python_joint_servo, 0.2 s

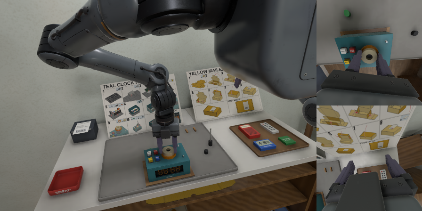R joints 8 -1 4 110 -3 -93 -1, 538 -260 214, 42 0 -91, 0 -100 0, 94. L joints 75 49 -117 125 -62 -29 -35, 282 224 107, 0 0 -100, -26 -96 0, 43. Torso joints 680. Base. Camera -278 320 557, 90 -12 -42, -18 -98 -10
right.servo_j([0.135, -0.025, 0.064, 1.926, -0.048, -1.625, -0.019])
right.gripper.move(0.094)
left.servo_j([1.303, 0.859, -2.040, 2.174, -1.083, -0.511, -0.611])
left.gripper.move(0.043)
torso.move(0.680)
base.move(0.000, 0.000, 0.000)

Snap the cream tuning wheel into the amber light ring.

right.servo_j([0.136, -0.025, 0.065, 1.928, -0.049, -1.627, -0.020])
left.servo_j([1.285, 0.851, -2.045, 2.153, -1.063, -0.522, -0.627])
left.gripper.move(0.034)
